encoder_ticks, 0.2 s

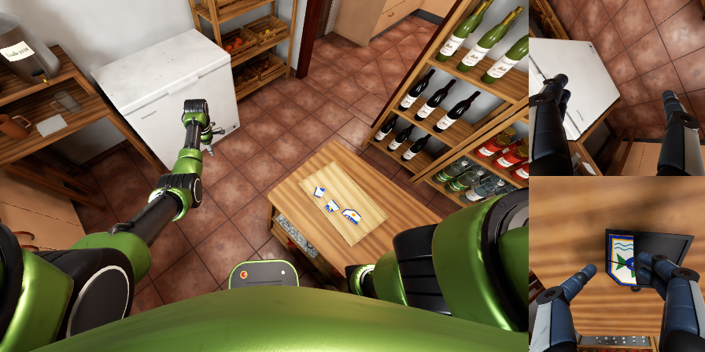R joints 95 3 82 -39 -60 -117, -23 -668 96, -6 -5 -100, 82 56 -8, 57, tips 0 -38 145, 12 37 147, -12 36 146. L joints 0 37 56 0 -104 0, 726 220 223, 48 0 -88, -88 0 -48, 126, tips 0 75 145, 12 -74 147, -12 -74 147. Torso joints 789. Base. Camera 97 -4 996, 47 -2 -88, -5 -100 0
3126,2085,2984,1610,1366,719,57,0,-38,145,12,37,147,-12,36,146,2048,2469,2683,2048,863,2047,126,0,75,145,12,-74,147,-12,-74,147,789,0,0,2048

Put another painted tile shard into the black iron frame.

3125,2085,2985,1610,1365,718,57,0,-37,145,12,36,147,-12,37,147,2047,2469,2684,2048,862,2048,126,0,75,145,12,-74,147,-12,-74,147,791,0,0,2048
